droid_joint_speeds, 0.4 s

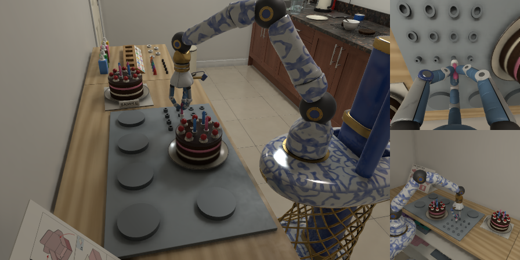R joints 41 31 4 90 1 61 -99, 457 -294 90, 1 6 -100, 48 87 6, 5, tips 0 -10 145, 10 5 146, -10 5 146. Torso joints 494. Base. Camera 631 716 645, -19 -82 -55, -98 21 2

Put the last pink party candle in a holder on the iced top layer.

[-0.12, -0.29, 0.04, 0.05, 0.01, 0.23, 0.16, 1.00, 0.000, -0.004, 0.001, 0.003, 0.001, 0.001, -0.006, 0.003, 0.003, 0.000, 0.000, 0.000, 0.000]
